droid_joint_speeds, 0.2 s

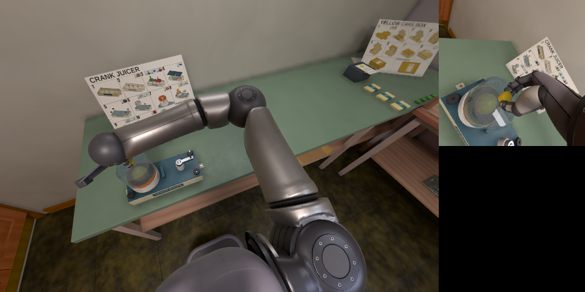R joints 102 10 83 103 -116 -76 83, 456 149 189, 0 0 -100, 96 26 0, 17, tips 13 23 104, 20 52 105, 5 53 105, -8 36 47. Torso joints 829. Base. Head -22 55. Camera 118 -28 631, 53 -21 -82, -37 -93 0

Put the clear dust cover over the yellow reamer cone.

[-0.03, -0.01, -0.04, 0.00, -0.04, 0.03, 0.03, 0.98, 0.000, 0.000, 0.000, 0.000, 0.000, 0.000, 0.000, 0.000, 0.000, 0.000, 0.000, 0.000, 0.000, 0.000, 0.000, 0.00, 0.00, 0.00]
